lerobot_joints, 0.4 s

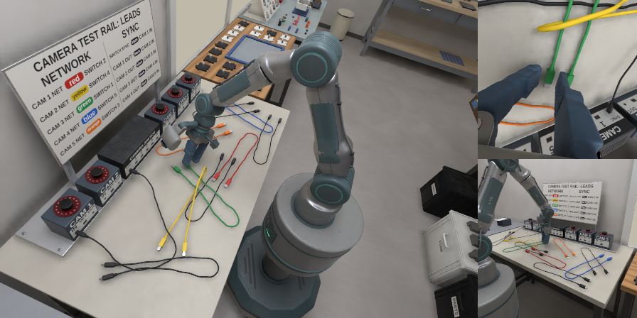R joints 27 24 117 33 36 -5, 510 -158 36, 26 23 -94, 71 62 34, 28. Torso joints 56. Base. Camera 483 512 842, -16 -65 -74, -98 5 17
{"j1.pos": 27.3, "j2.pos": 23.7, "j3.pos": 117.4, "j4.pos": 33.3, "j5.pos": 35.9, "j6.pos": -5.1, "grip.pos": 31, "t1.pos": 56.0, "forward.pos": 0.0, "left.pos": 0.0, "turn_left.pos": 0.0}

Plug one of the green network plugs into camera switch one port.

{"j1.pos": 26.6, "j2.pos": 25.4, "j3.pos": 118.4, "j4.pos": 35.4, "j5.pos": 32.9, "j6.pos": -6.5, "grip.pos": 21, "t1.pos": 56.0, "forward.pos": 0.0, "left.pos": 0.0, "turn_left.pos": 0.0}
